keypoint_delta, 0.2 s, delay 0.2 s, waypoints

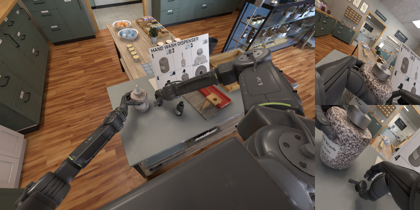R 13 583 450, 0 100 0, -41 0 91, 31, tips 13 18 104, 20 62 105, 6 62 105, -9 34 55, -18 33 50. L -116 524 432, 78 26 57, 60 0 -80, 81, tips 13 13 102, 17 -89 104, 4 -87 105, -11 -85 103, -23 -83 88. Base. Head -25 54. Camera 1481, 0 81 59, 100 0 0

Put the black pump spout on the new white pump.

R500516500498500505502500497t500503500i500496500m500496500r500500500l501500499 L501499501496503506504502494t500489502i500506502m500502500r500503500l500498499 B500500500
